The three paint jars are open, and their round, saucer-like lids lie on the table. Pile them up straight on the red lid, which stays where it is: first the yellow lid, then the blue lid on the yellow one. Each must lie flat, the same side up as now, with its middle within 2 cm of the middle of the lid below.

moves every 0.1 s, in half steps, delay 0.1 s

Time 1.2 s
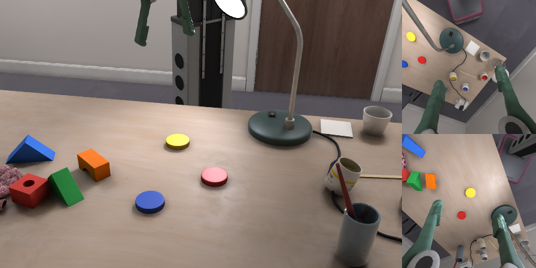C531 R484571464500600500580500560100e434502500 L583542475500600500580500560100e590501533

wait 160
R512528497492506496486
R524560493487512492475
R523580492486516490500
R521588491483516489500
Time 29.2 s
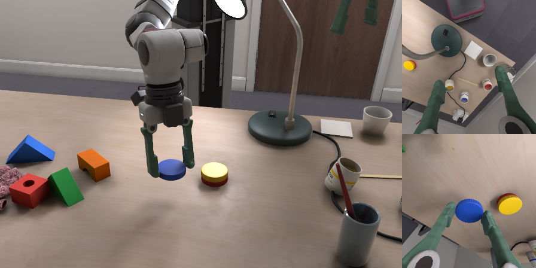C531 R491615416509598480590501545054e471575485 L583567475500600500580500560100e590526533

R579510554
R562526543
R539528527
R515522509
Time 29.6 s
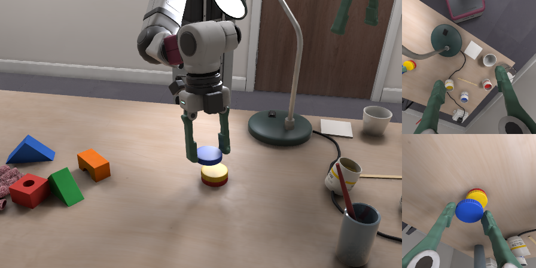C531 R508617427509598481589500545054e477584490 L584567475500600500580500560100e590526533

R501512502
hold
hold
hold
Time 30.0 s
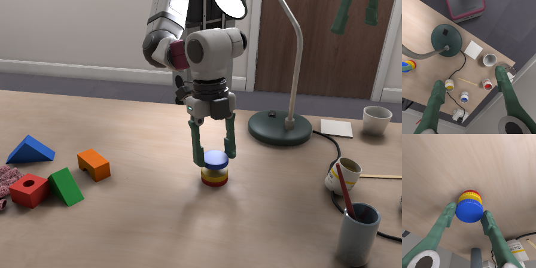C531 R510620428509598481589500545053e479586491 L583567475500600500580500560100e590526533

hold
hold
R500512500
R502522499
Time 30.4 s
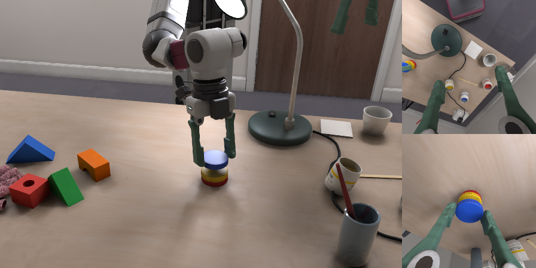C531 R510620428509598481589500545053e479586492 L583567475500600500580500560100e590526533

R503522501
R501514502498500501522
hold
R500500500
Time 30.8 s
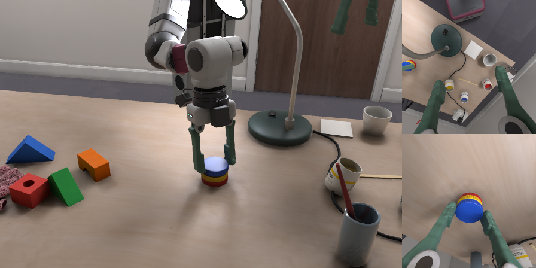C531 R510624428509598481589500545053e480587493 L583567475500600500580500560100e590526533

R500500500
hold
hold
hold
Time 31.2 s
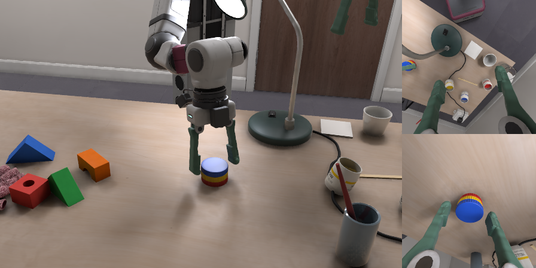C531 R510624428509598481589501545075e480587493 L583567475500600500580500560100e590526533

hold
hold
R500468500500500500514
R500436500500500500525
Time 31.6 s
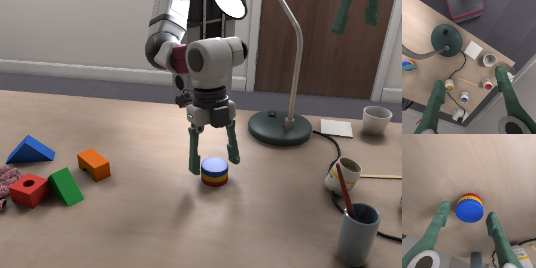C531 R510624428509598481589501545075e480587493 L583567475500600500580500560100e590526533

R500412500
R498402501
R498408501
R500426500
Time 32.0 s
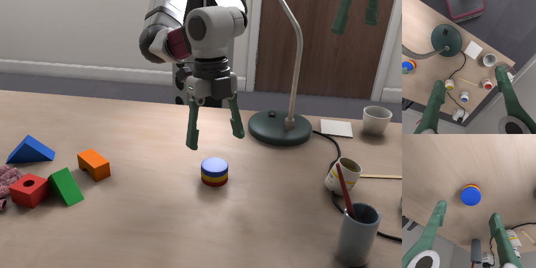C531 R510607428509598480589501545092e477580487 L583567475500600500580500560100e590526533

R500458500
R500486500
hold
hold
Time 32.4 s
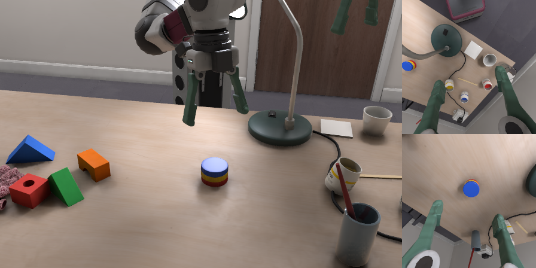C531 R510597428509598481589501545100e476575484 L583567475500600500580500560100e590526533

hold
hold
hold
hold
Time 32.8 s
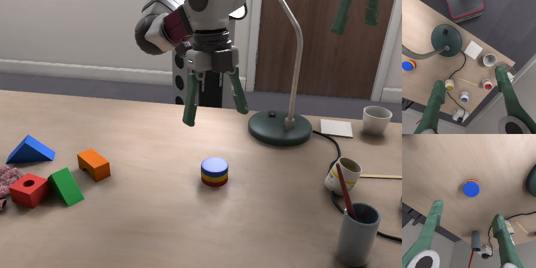C531 R510597428509598481589501545100e476575484 L583567475500600500580500560100e590526533

hold
hold
hold
hold
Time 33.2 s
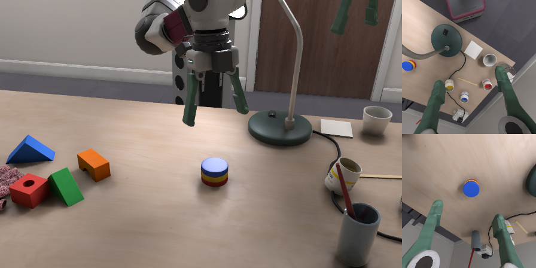C531 R510597428509598481589501545100e476575484 L583567475500600500580500560100e590526533

hold
hold
hold
hold
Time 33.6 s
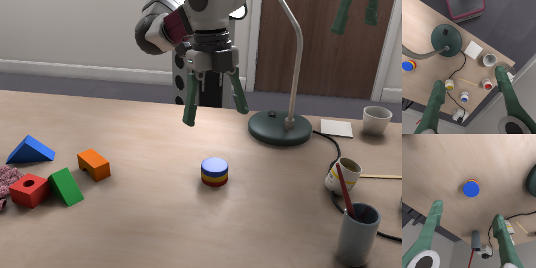C531 R510597428509598481589501545100e476575484 L583567475500600500580500560100e590526533

hold
hold
hold
hold
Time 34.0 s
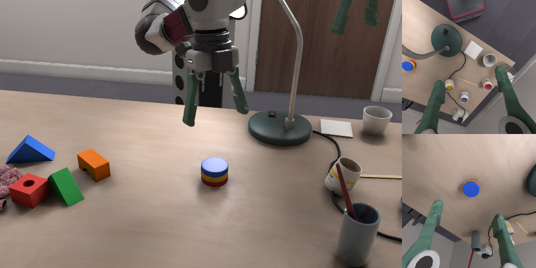C531 R510597428509598481589501545100e476575484 L583567475500600500580500560100e590526533

hold
hold
hold
hold
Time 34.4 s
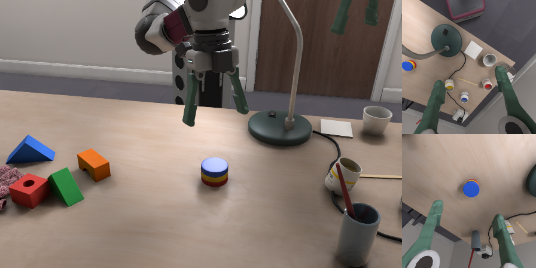C531 R510597428509598481589501545100e476575484 L583567475500600500580500560100e590526533

done
